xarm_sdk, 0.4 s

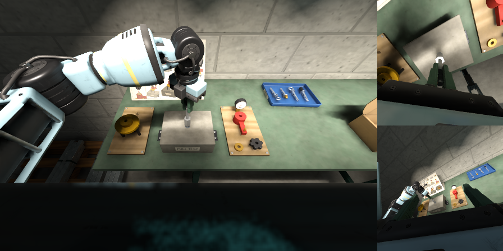R 108 -354 501, 96 18 -22, 10 -93 -35, 110. L 475 3 188, 0 0 -100, -64 -77 0, 11. Base. Head 0 53. Camera 129 -1 540, 60 0 -80, 0 -100 0
right.set_servo_cartesian([107.9, -354.2, 500.9, -122.9, -65.6, -48.7])
right.set_gripper_position(850)
left.set_servo_cartesian([475.1, 2.8, 188.2, 180.0, -0.2, -39.8])
left.set_gripper_position(87)
base.move(0.0, 0.0, 0.0)
head.move(0.0, 53.0)

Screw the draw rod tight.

right.set_servo_cartesian([106.9, -353.1, 501.2, -122.9, -65.7, -48.7])
left.set_servo_cartesian([472.6, 5.3, 189.1, 180.1, 0.2, -90.5])
left.set_gripper_position(2)
base.move(0.0, 0.1, 0.0)
